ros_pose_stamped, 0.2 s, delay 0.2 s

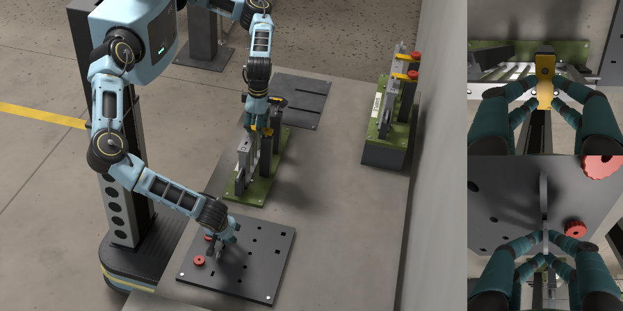R 435 -375 46, 0 47 -88, -100 0 0, 0, tips 19 -7 131, 19 9 131, -19 4 130, -19 -6 130. L 435 -60 196, 0 2 -100, 0 -100 -2, 17, tips 19 16 129, 19 -17 130, -19 -17 130, -19 16 130. Base. Camera 779 -1359 1319, -23 70 -68, 95 31 0
right_pose: {position: {x: 0.4355, y: -0.3753, z: 0.0461}, orientation: {x: -0.686, y: 0.687, z: 0.171, w: 0.169}}
right_gripper: {position: 0.0000}
right_thumb: {thumb_x: 0.0185, thumb_y: -0.0074, thumb_z: 0.1311}
right_index: {index_x: 0.0186, index_y: 0.0088, index_z: 0.1311}
right_middle: {middle_x: -0.0186, middle_y: 0.0045, middle_z: 0.1303}
right_ring: {ring_x: -0.0186, ring_y: -0.0058, ring_z: 0.1302}
left_pose: {position: {x: 0.4346, y: -0.0600, z: 0.1959}, orientation: {x: -1.000, y: -0.001, z: 0.001, w: 0.009}}
left_gripper: {position: 0.0169}
left_thumb: {thumb_x: 0.0186, thumb_y: 0.0163, thumb_z: 0.1291}
left_index: {index_x: 0.0186, index_y: -0.0168, index_z: 0.1300}
left_middle: {middle_x: -0.0186, middle_y: -0.0168, middle_z: 0.1297}
left_ring: {ring_x: -0.0186, ring_y: 0.0163, ring_z: 0.1295}
base: {forward: 0.0000, left: 0.0000, turn_left: 0.000}

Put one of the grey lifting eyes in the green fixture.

right_pose: {position: {x: 0.4354, y: -0.3752, z: 0.0463}, orientation: {x: -0.686, y: 0.687, z: 0.171, w: 0.169}}
right_thumb: {thumb_x: 0.0185, thumb_y: 0.0073, thumb_z: 0.1242}
right_index: {index_x: 0.0186, index_y: -0.0146, index_z: 0.1187}
right_middle: {middle_x: -0.0186, middle_y: -0.0148, middle_z: 0.1192}
right_ring: {ring_x: -0.0186, ring_y: 0.0130, ring_z: 0.1198}
left_pose: {position: {x: 0.4345, y: -0.0602, z: 0.1787}, orientation: {x: -1.000, y: -0.002, z: 0.001, w: 0.009}}
left_gripper: {position: 0.0020}
left_thumb: {thumb_x: 0.0186, thumb_y: -0.0078, thumb_z: 0.1171}
left_index: {index_x: 0.0186, index_y: 0.0239, index_z: 0.1010}
left_middle: {middle_x: -0.0186, middle_y: 0.0231, middle_z: 0.1007}
left_ring: {ring_x: -0.0186, ring_y: -0.0224, ring_z: 0.1027}
base: {forward: -0.0001, left: 0.0002, turn_left: 0.000}
